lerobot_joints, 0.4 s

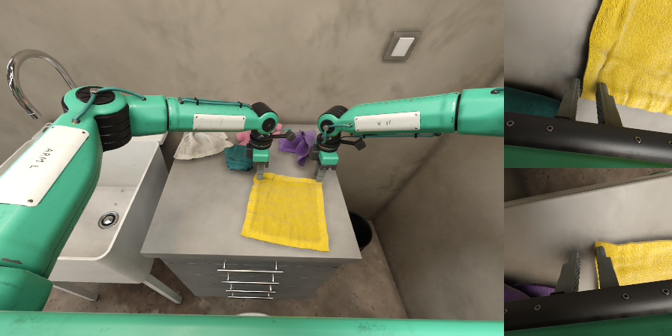R joints 100 34 -125 91 -75 65 -41, 605 -220 890, -12 0 -99, -99 0 12, 22. L joints 89 9 -107 76 99 -76 -26, 607 -19 895, -13 0 -99, -99 1 13, 22. Torso joints 670. Base. Camera 135 0 1458, 66 1 -75, 2 -100 0
{"right_j1.pos": 99.8, "right_j2.pos": 34.2, "right_j3.pos": -124.8, "right_j4.pos": 90.5, "right_j5.pos": -75.2, "right_j6.pos": 65.2, "right_j7.pos": -41.3, "right_grip.pos": 20, "left_j1.pos": 88.6, "left_j2.pos": 9.5, "left_j3.pos": -107.3, "left_j4.pos": 76.0, "left_j5.pos": 99.5, "left_j6.pos": -75.6, "left_j7.pos": -26.3, "left_grip.pos": 20, "t1.pos": 669.8, "forward.pos": 0.0, "left.pos": 0.0, "turn_left.pos": 0.0}

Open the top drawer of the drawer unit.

{"right_j1.pos": 102.9, "right_j2.pos": 35.0, "right_j3.pos": -123.7, "right_j4.pos": 91.6, "right_j5.pos": -75.6, "right_j6.pos": 66.7, "right_j7.pos": -40.7, "right_grip.pos": 29, "left_j1.pos": 91.3, "left_j2.pos": 10.0, "left_j3.pos": -105.9, "left_j4.pos": 77.3, "left_j5.pos": 98.6, "left_j6.pos": -76.9, "left_j7.pos": -25.3, "left_grip.pos": 29, "t1.pos": 669.5, "forward.pos": 0.0, "left.pos": 0.0, "turn_left.pos": 0.0}
